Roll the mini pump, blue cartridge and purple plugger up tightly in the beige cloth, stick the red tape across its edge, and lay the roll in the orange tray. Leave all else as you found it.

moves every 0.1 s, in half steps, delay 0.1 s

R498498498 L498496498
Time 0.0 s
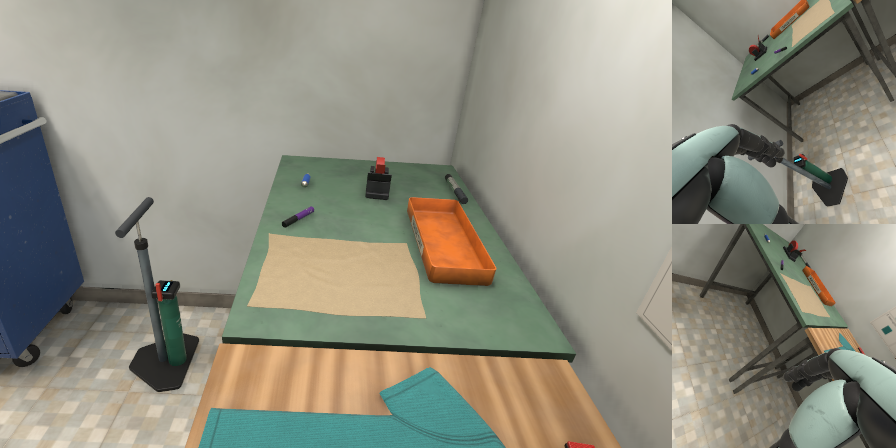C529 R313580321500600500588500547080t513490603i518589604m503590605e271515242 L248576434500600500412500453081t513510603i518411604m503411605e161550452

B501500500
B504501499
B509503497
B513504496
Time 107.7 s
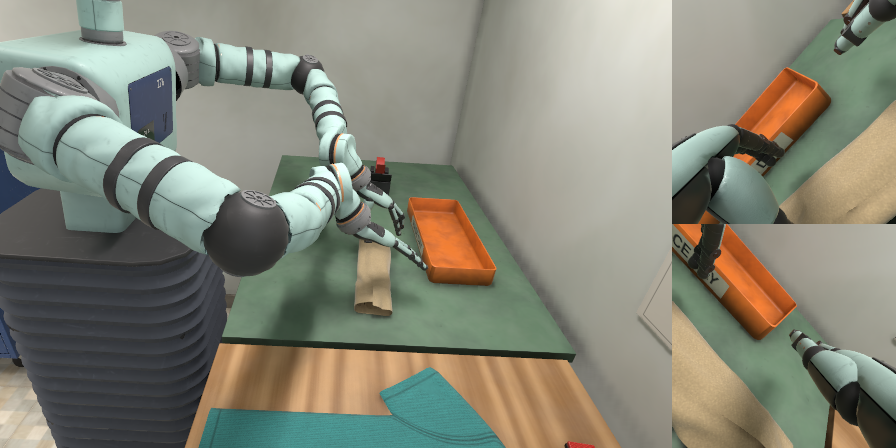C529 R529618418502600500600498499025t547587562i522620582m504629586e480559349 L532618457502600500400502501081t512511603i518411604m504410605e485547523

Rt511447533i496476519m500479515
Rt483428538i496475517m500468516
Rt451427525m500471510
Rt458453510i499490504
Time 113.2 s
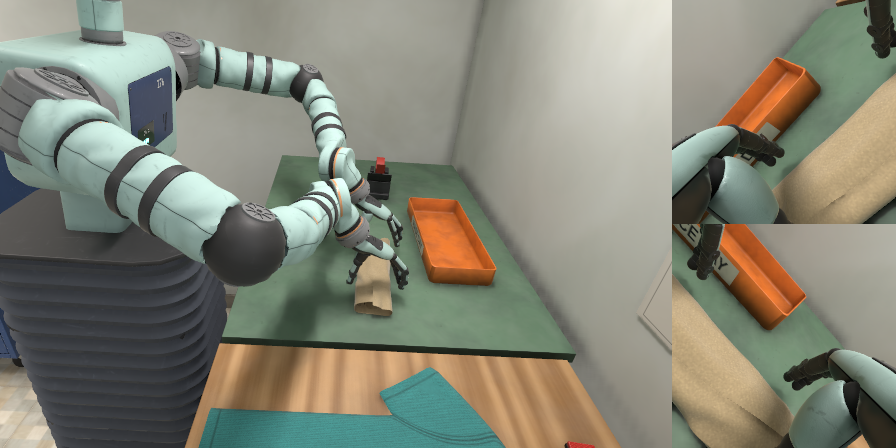C529 R529626418502600500600498499080t512489603i518589604m504590605e479564350 L532626457502600500400502501081t512511603i518411604m504410605e485553522

R492516501 L492514501
R486502500t500503501i500497501m500496500 L484502500t500496501i500504501m500503500
R486498500 L482498500t500494502m499500500
R486498500i500499500 L484496500t500491502i500504501m500501500
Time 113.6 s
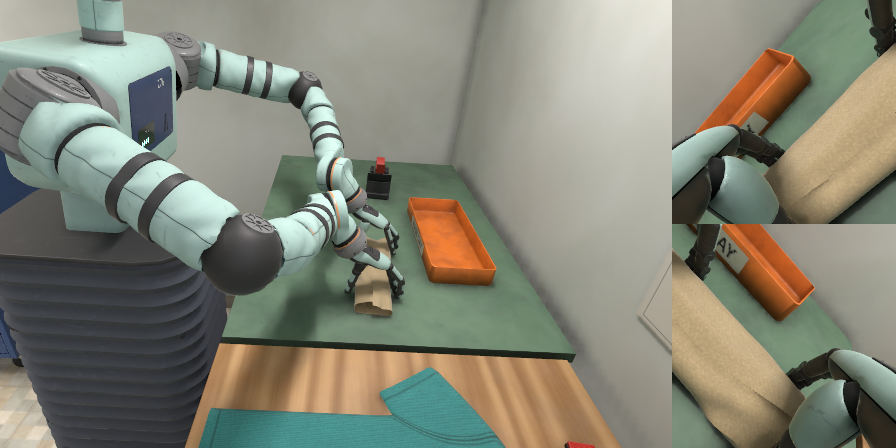C529 R528631418502600500600498498080t513491604i518586605m504587605e478567350 L531631457502600500400502501081t512508604i518414605m504413606e484556522

R484496500t500504501i500501500 L484496500t500497500i500503500m500504500
R486496500t500508502i500499501m500498501 L484498500t500498500i500502500m500501500
R486498500t500504500i500499499m500496500e502496498 L484498500500500498500t500502499m500501500
R486498500500500498500t500503499m500495500 L484496500t500497500i500504500m500505500
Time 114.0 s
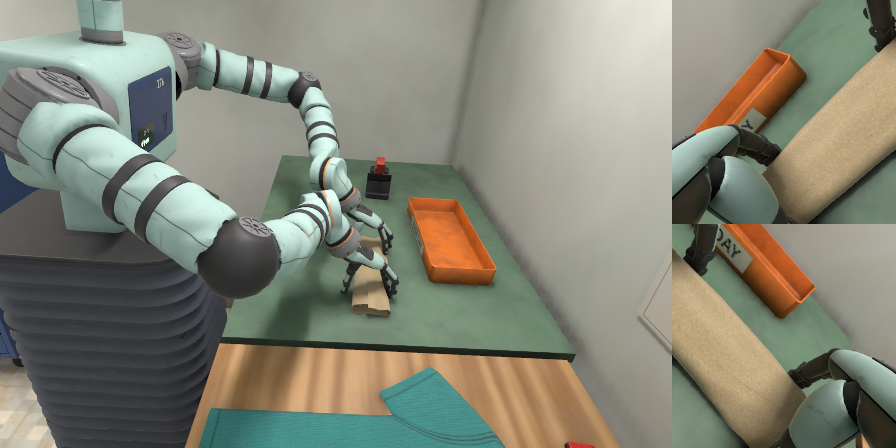C529 R525631418502600500600498498076t513496605i518584606m504585605e477568350 L528631457502600500400502501073t513502605i518418606m504415605e484557523

R486496500t500501499i500497499 L484496500m500505500
R484496500t500501500i500498500 L482496500t500496500m500505500
R484496500t500507501i500494501m500496500 L482498500t500497500i500503500m500505500
R486496500t500504500i500495500m499495500 L484498500t500497500i500503500m500505500e500496500
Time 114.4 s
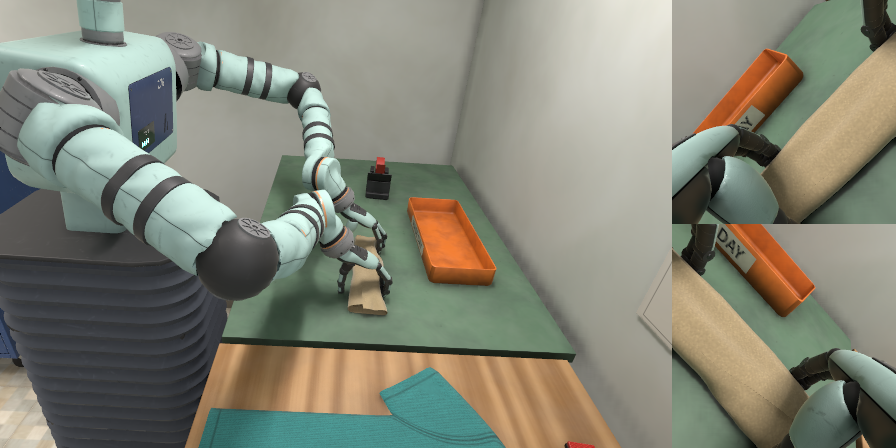C529 R522631418503600501600497498069t513499605i518581605m504581605e477568349 L524631457503600500400503501066t513499605i518422606m504420605e483557524

R486498500t500502500i500497500m499499500 L484498500t500497500i500503500m500505500
R486498500t500498499m500498500 L484496500500500498500i500503500m500505500
R486498500498500498500i500499500m500499500 L484498500t500497500i500503500m500505500
R486496500498500496500t500503500i500496500m500498500 L484498502500500498500i500503500m500504500
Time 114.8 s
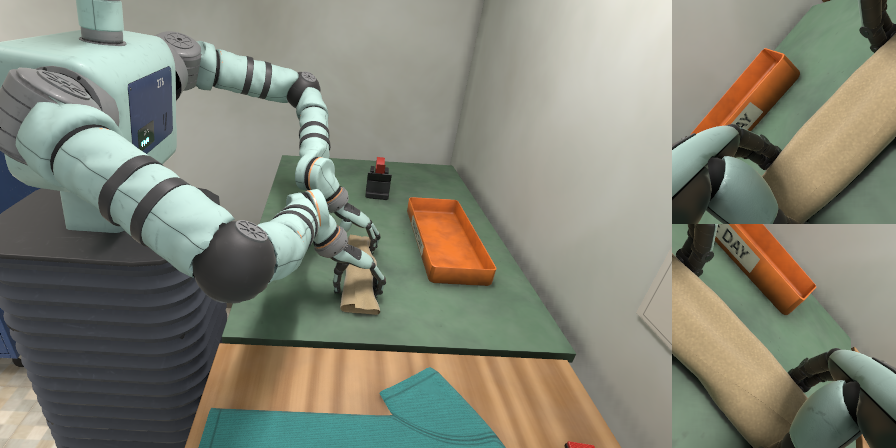C529 R519631418503600500600497498062t513502605i518577605m503577605e476569348 L521631457504600500400504501057t513496605i518426606m504427605e483557525

R488494501499500488500t500502500i500498500m500498500 L486494500499500488500t500497500i500504500m500503500
R490492499500500480500t500504500i500498500 L490492501501500476500t500497500
R492490499501500474500t500507500i500496500m500497500 L492490499499500470500i500503500m500502500
R492490501499500474500t500503500m500496500 L490490499499500470500t500497500i500504500m500503500
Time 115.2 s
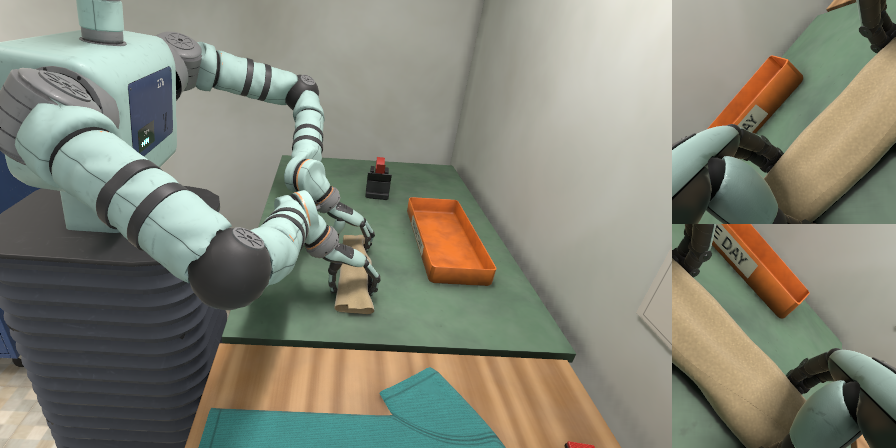C529 R518630418512599500599488499058t513504604i518575605m503575605e475571347 L519630457513599500401513501051t513493605i518429606m504430605e482560526

R490492501499500474500t500504500m500498500 L490492501499500470500t500497500e492524499
R488494501501500476500t500508500i500494500m500496500 L488494501499500472500t500497500i500504500m500504500
R488494501500500480500t500511499i500492500m500496500 L488496499501500476500t500496500
R490496501500500482500t500510499i500492500m500495500e494512501 L490496499501500478500i500504500m500504500
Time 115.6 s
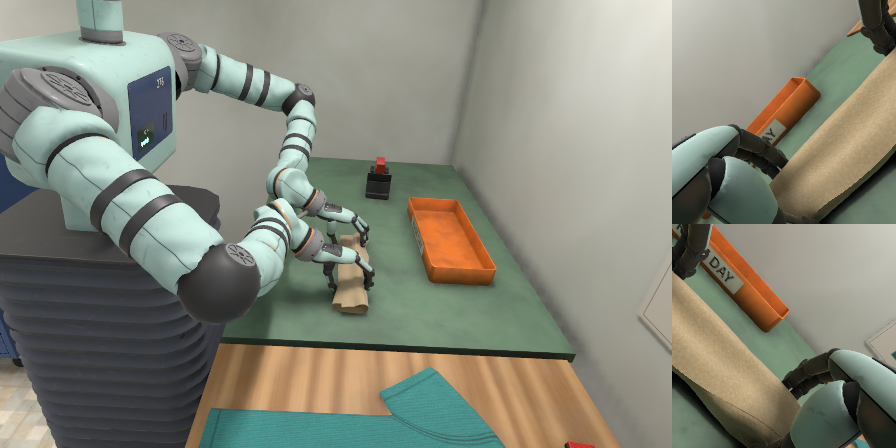C529 R517628418531595500595469499048t513510605i518571605m503572605e472575346 L518629457535594500406535501044t513490605i518433606m504433606e480566526

R490498501500500484500t500509498i500492499m500494499e496510504 L490498501500500480500t500496500
R490498501500500486500t500508499i500491499 L490498501498500480500t500495500i500504500m500504500
R490498501500500486500t501508499m500495499 L490498501500500482500
R490498499499500488500 L490500501500500484500t500498499i500503499
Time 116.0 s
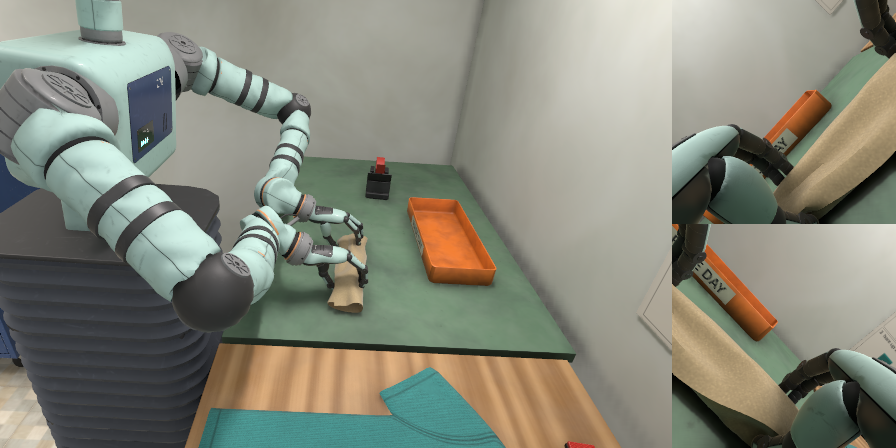C529 R515628419544590500590456499037t513516604i518566605m503567605e470579347 L516628457551586499414551501035t513485605i518438606m504438606e477573526

R490500499499500490500t500504499m500497500 L490500499500500486500t500493499i500506499m500503499
R492500501499500492500t500504499i500495499m500496500 L490500499499500488500t501489498i500508499m500504499
R494500499501500494500t500505499m500496500 L492500501499500488500i500507499m500504499
R494500499501500494500i500496500 L492502501501500490500t501492498i500507499m500504499
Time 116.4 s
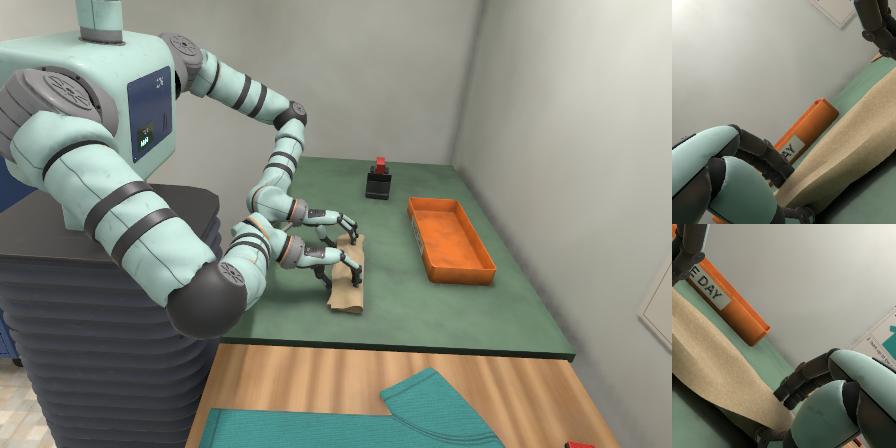C529 R513628419550586500586450499024t513523603i518558604m503562604e468582347 L514628457559581499419559501022t513478604i518444605m504441605e474577525

R492498501t500502500 L494498499500500496500t500495499m500504500
R492496501t500499501i500500501 L494494499t500498500i500502500
R492494499500500498500t500496501i500502500m500501500 L492494501500500502500t500502500i500498500m500499500
R492492499t499494502i500504501m500502501 L492494501500500504500t499506501i500494501m500497500
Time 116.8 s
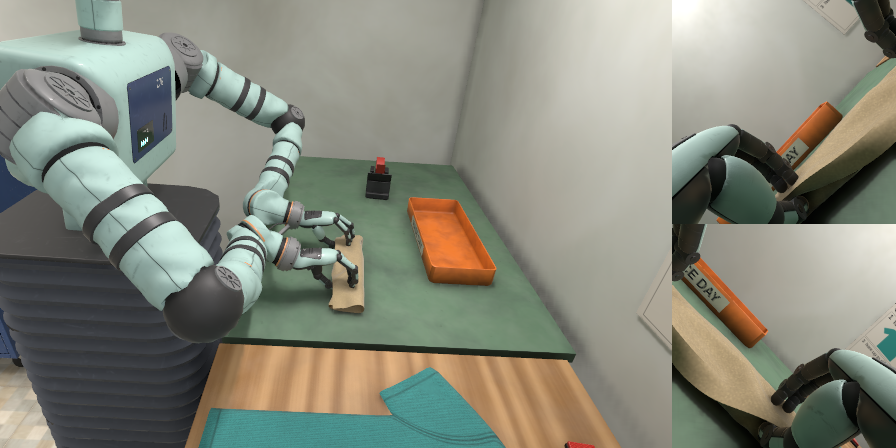C529 R512628419552585500585448499021t513525603i518557605m503560604e467583347 L513628457561579499421561501013t514472603i518449604m504445605e474578526

R492492501t499487501i500510500m500507501 L492492499t499512502i500488501m500491501
R492494501t500494501i500504501m500502501 L492492499t499507502i500494501m500496501
R492494501t500492500i500507500m500505500 L494494501500500502500t500509500i500492500m500493500
R492492499t500493500i500506500m500506500 L494492501500500504500t500507500i500494500m500494500
